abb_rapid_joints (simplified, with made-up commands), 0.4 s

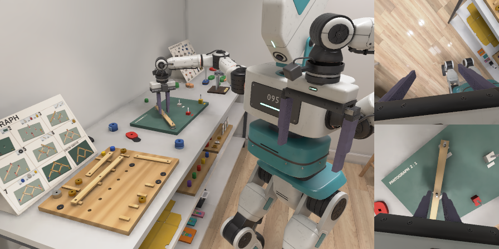R joints 83 118 -86 88 -87 88 73, 172 -691 842, 0 0 -100, -97 22 0, 32. L joints -9 138 37 105 -38 94 -143, 349 268 1107, 0 0 -100, 0 -100 0, 128. Torso joints 270. Base. Camera 884 574 1442, -51 -75 -43, -82 57 -2
T_ROB_R: MoveAbsJ [83.3,118.2,-86.3,88.2,-86.7,87.8,72.9], v10, fine, tool0;
T_ROB_R: g_MoveTo 32.3;
T_ROB_L: MoveAbsJ [-9.1,138.3,36.8,104.6,-38.4,94.0,-143.0], v10, fine, tool0;
T_ROB_L: g_MoveTo 128.0;
Set_torso [269.9];
Set_base [0.0,0.0,0.0];

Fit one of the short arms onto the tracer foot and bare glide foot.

T_ROB_R: MoveAbsJ [84.4,115.6,-76.6,97.2,-86.5,97.7,74.4], v300, fine, tool0;
T_ROB_L: MoveAbsJ [-9.2,138.2,36.7,105.1,-38.6,93.6,-142.9], v10, fine, tool0;
Set_torso [272.7];
